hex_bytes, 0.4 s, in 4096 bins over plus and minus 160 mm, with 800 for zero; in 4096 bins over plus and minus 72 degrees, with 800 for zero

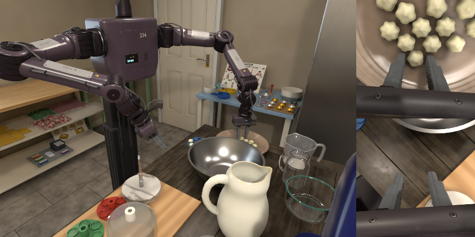R -63 464 756, 51 85 13, 25 0 -97, 35. L 333 594 1037, 0 100 0, -100 0 -7, 30. Base. Camera 618, 0 43 90, 100 0 0

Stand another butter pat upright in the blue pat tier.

800800800800800800ADE80480280E800800800C44800800800
